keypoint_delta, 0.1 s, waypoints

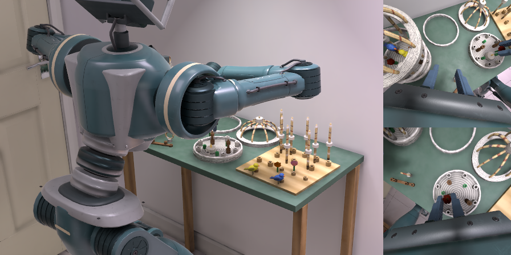R 28 774 1707, -3 94 34, 100 0 7, 20. L -102 753 1849, 54 84 9, 15 0 -99, 40. Base. Camera 864, -2 41 91, 100 4 0

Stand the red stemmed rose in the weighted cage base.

R488528511497499497487499502 L501500501498500497500501498 B499500500
